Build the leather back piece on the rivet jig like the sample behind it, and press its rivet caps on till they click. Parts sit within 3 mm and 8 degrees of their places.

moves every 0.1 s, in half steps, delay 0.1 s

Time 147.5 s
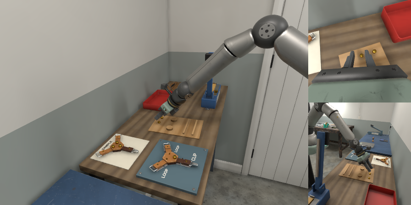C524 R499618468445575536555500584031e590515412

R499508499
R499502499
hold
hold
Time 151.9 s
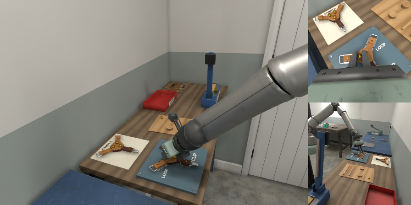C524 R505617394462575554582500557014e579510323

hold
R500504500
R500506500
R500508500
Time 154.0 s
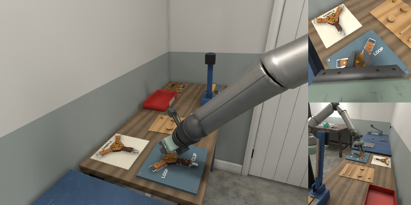C524 R505615400462576553581499559031e579508328

R496492599501490501500
R496496602500490500500
R498498603500488500500
R498498603499488501500
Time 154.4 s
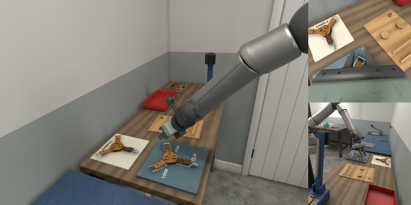C524 R504614422458575550576499565031e575506344

R499500602499488501500
R498500603501490501500
R496500602501490501500
R496504602500488500500
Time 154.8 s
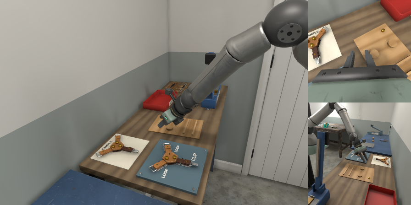C524 R503614444453575547570499571031e575506367

R499506605499488501500
R499508602499490501500
R498508598501490501500
R499510593501490501500e562542629
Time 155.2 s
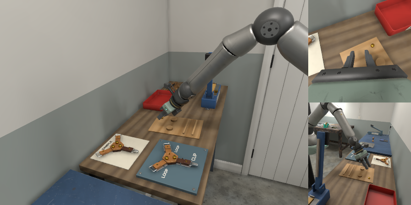C524 R503615467449575542564500577031e583509396

R499516571499492501500e554544604
R502518551499494501500e535538567
R500518523e511526531
R499514507e499512507
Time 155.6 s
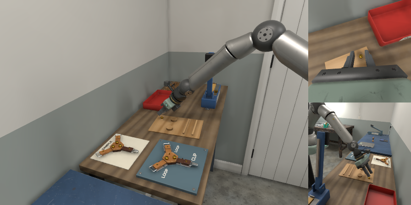C524 R503619481447575540560500580031e594518418

Re494504497
R500502500
hold
hold
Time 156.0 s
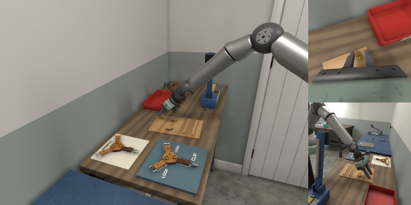C524 R503620481446575540560500580031e594520419

R501506499
R501510499
R500516500
R500518500
R500516500
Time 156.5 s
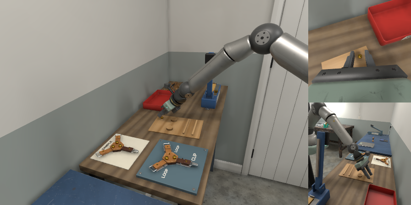C524 R503622481447575540560500580031e592521419

R500512500
hold
R500502500
hold
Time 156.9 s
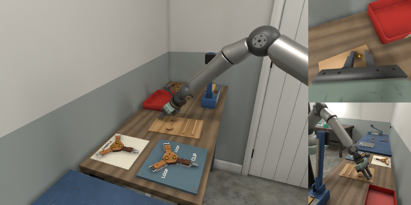C524 R503625481447575539560500580031e590522418

R500500500500502500469
hold
hold
hold
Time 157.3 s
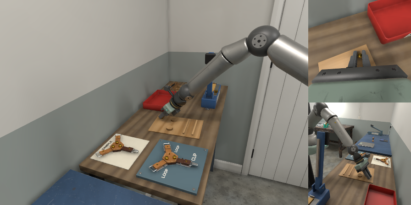C524 R503625481447575540560500580014e590522417

hold
hold
R500486500
R500472497
R502464479500502500500
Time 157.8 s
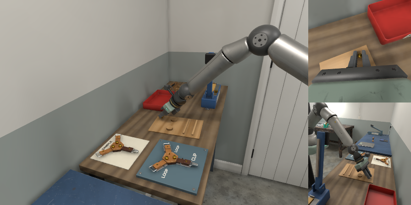C524 R503623481447575540560500580014e590521418

R503464455500504500500
R502468425500508500500
R505476405501512499500
R507482395501512499500
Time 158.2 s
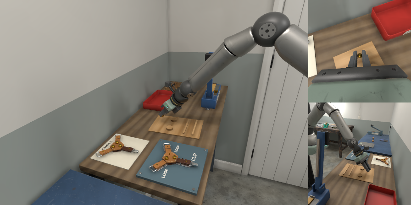C524 R503616469448574542564501577014e587512406

R507486395500512500500
R508490397499514499500
R507492393500514500500
R508498391501512499500
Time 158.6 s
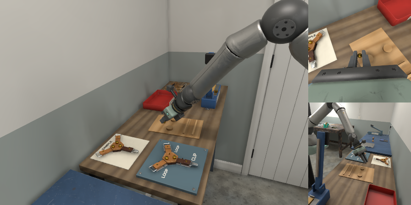C524 R505612446453575547571501571014e578505375

R505500391501512499500
R505502394500512500500
R507504393499512499500
R507508395499512499500
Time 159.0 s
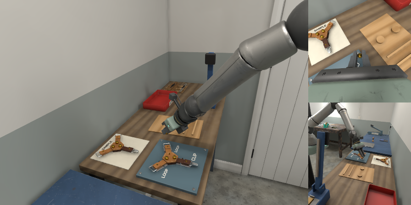C524 R507612422457574551577501564014e576505348

R505510402501512499500
R505516422501508499500
R503518446500506500500
R502518476
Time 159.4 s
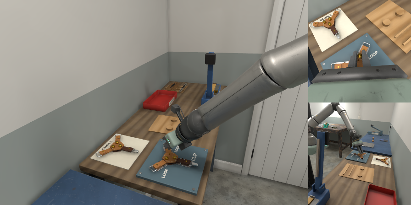C524 R508615403461575554581500558014e579508328

R500516492
R499508499
hold
hold
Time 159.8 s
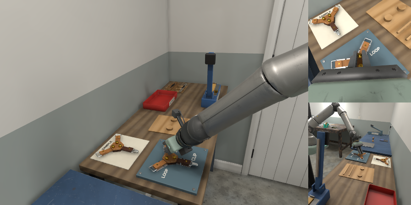C524 R508617401462575554582500557014e578511324

hold
R501502499
R501506499
R501510499
R500510500
R500508500
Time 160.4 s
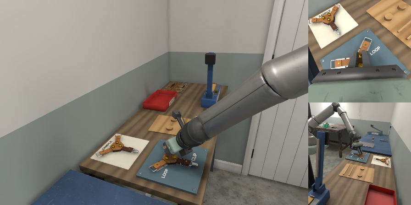C524 R508619401462575554582500558014e578512324

R500506500
hold
hold
R500502500500500500510
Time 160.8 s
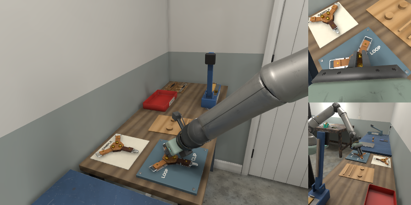C524 R508620401462575554582500558014e577513324

R500502500500500500508
R500498500
R500484500
R500474500
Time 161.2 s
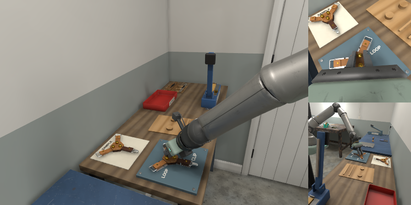C524 R508620400462575554582500558022e577513323

R500482500
hold
hold
R500500500500500500479
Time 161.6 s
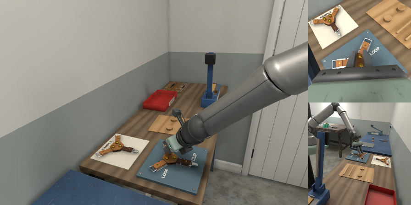C524 R508616400462575554582500558022e579510325

hold
hold
hold
R499504501
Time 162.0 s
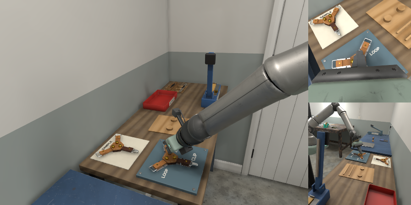C524 R508616400462575554582500558000e579510325

R499510501
R499518501
R500522500
R501526499
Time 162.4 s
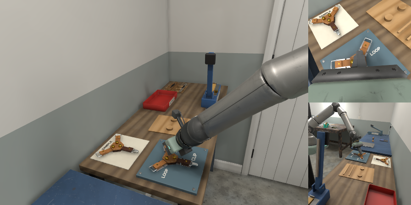C524 R508618401461574555582501557000e578511324

R501534499
R500538500
hold
hold
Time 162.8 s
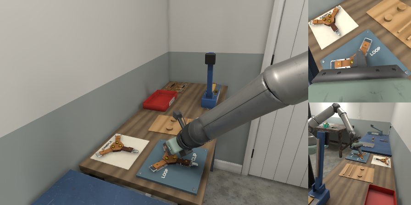C524 R508618401460573555582501557000e577513322

R501514499
R500492497
R493484484
R488484473
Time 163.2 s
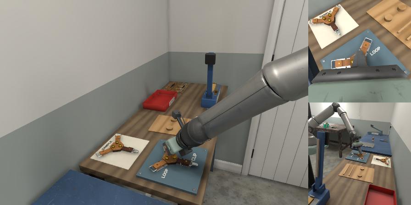C524 R507617400461574555582500558000e578512323

R486496469
R489504474
R494510486
R499516496
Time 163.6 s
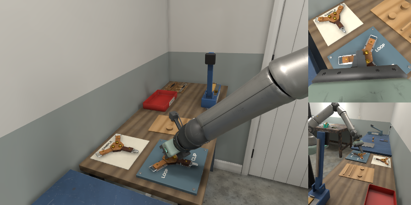C524 R505617394462575554582500558000e580510322

R500520500
R500522500
R500532500
R500538500
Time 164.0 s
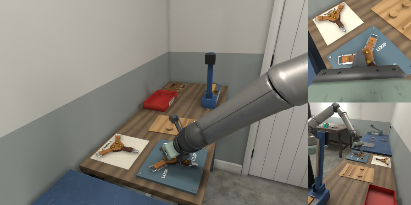C524 R505618394461574555582501557000e578513320

R500538500
R500538500497500494500
hold
hold
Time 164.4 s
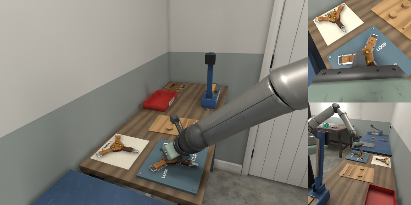C524 R505618394460573556582501557000e578514319

R500514500
R503492500
R517484500
R533484502
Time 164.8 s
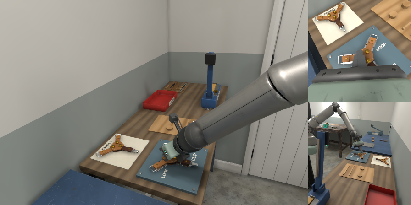C524 R505617394462574555582500557000e579512321

R535496502
R527504502
R517510503
R506516500
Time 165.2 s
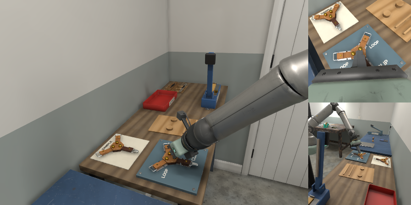C524 R512616395462575554582500557000e582509320

R500522500
R500524500
R499532499
R499538499
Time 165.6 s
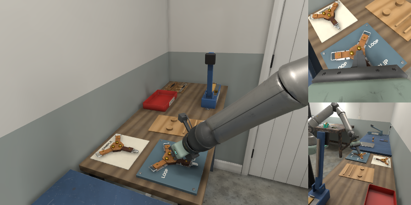C524 R512618395461574555582501557000e581511318

R499540499
hold
hold
R497508500
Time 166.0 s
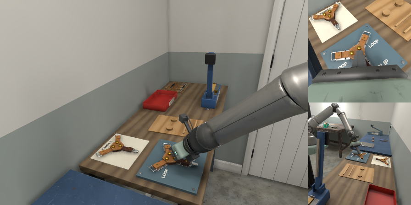C524 R512618395460573556582501557000e581513316

R499478501
R501450499
R510432499497500500540
R524428490499500499540
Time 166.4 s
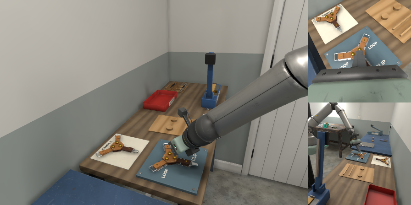C524 R513611395462575555582500557000e584507320

R541428482500500500540
R554442475500500500540e571454484
R557464475500500500530e562468478
R547482479e545480481
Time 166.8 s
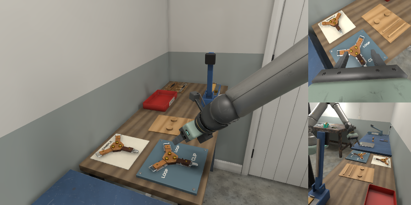C524 R522597390462575554582500558070e599494321

R533492485e528490483
R516500493
R504502499
hold
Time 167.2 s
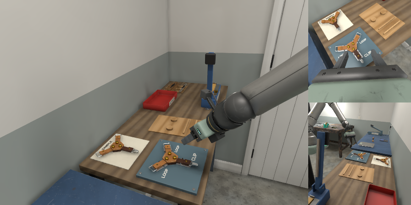C524 R528596388462575554582500558070e606491318

hold
hold
hold
hold
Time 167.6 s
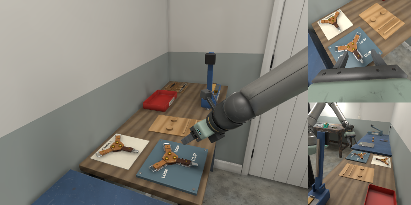C524 R528596388462575554582500557070e606491318

hold
hold
hold
hold
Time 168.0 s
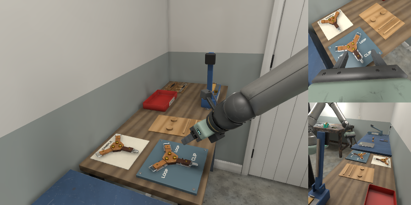C524 R528596388462575554582500557070e606491318

done
